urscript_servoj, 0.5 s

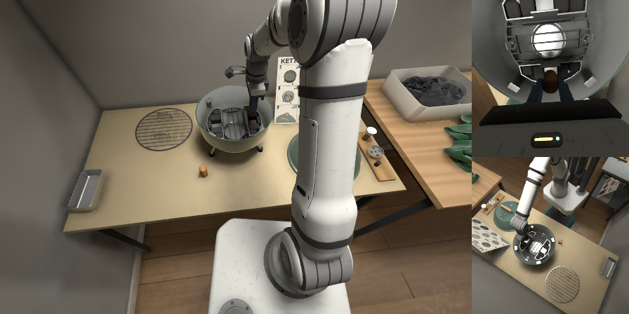R joints -14 28 100 0 52 -87, 579 125 955, 0 0 -100, 98 19 0, 29. Torso joints 472. Camera -6 155 1490, 54 3 -84, 6 -100 0
servoj([-0.2373, 0.4860, 1.7537, -0.0015, 0.9012, -1.5239])
rq_move(187)
set_torso([0.472])

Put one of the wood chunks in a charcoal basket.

servoj([-0.2379, 0.5545, 1.7917, -0.0011, 0.7950, -1.5225])
rq_move(209)
